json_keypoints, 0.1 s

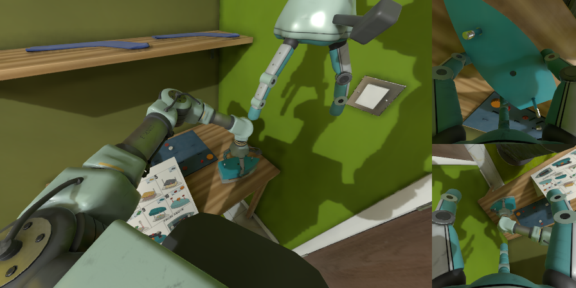R 383 24 537, 0 0 -100, 0 100 0, 142, tips 0 -82 147, 71 41 147, -71 41 147. L 574 134 72, 5 1 -100, -82 -58 -4, 113, tips 0 72 146, 53 -30 147, -53 -31 147. Base. Camera 101 36 664, 65 30 -70, 42 -91 0
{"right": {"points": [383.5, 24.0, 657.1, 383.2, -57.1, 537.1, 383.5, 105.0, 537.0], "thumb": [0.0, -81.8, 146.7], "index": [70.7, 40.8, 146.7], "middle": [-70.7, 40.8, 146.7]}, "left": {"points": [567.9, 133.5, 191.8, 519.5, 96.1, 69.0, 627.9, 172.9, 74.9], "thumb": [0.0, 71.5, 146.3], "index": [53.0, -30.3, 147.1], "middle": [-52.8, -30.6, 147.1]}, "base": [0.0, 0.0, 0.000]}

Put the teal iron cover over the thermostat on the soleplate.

{"right": {"points": [383.6, 24.1, 657.1, 383.2, -57.0, 537.2, 383.4, 105.1, 537.0]}, "left": {"points": [567.2, 133.2, 167.0, 525.2, 100.4, 44.5, 621.2, 168.2, 49.9], "thumb": [0.0, 58.4, 148.2], "index": [49.9, -22.2, 147.1], "middle": [-49.7, -22.4, 147.1]}, "base": [0.1, -0.1, 0.000]}
